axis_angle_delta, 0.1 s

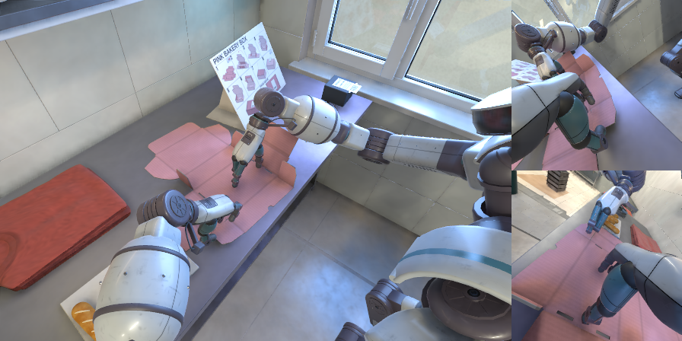R 706 55 21, 1 1 -100, -9 100 1, 70, tips 21 -5 153, 21 115 155, 9 54 85. L 597 250 19, 2 -11 -99, -8 99 -11, 35, tips 25 -19 139, 24 -95 139, 9 -54 93. Camera 237 505 738, 47 -49 -73, -69 -72 4

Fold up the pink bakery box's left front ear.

right position: 0.1 0.0 -1.3; rotation: 0.88 0.47 0.01 0.7; gripper: 5.4; thumb: 0.0 1.1 0.2; index: 0.0 -0.5 0.1; middle: 0.0 0.0 -0.3
left position: 0.2 -0.9 1.7; rotation: -0.82 0.50 -0.28 0.4; gripper: 2.0; thumb: -0.2 -0.7 -0.3; index: 0.0 0.0 0.0; middle: 0.0 0.0 0.0
